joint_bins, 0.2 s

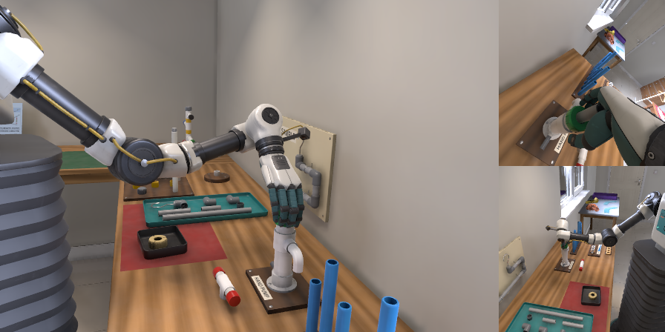R joints 40 10 61 -29 -108 95, 513 -424 990, 0 1 -100, -34 -94 -1, 61, tips 16 8 125, 21 86 125, 4 84 125, -13 81 122, -27 83 110. Torso joints 458. Base. Camera -86 -952 1313, 65 71 -26, 74 -67 3

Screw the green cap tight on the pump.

101 135 174 142 157 60 170 128 129 128 128 127 128 128 128 128 128 128 128 128 129 128 128 128 128 128
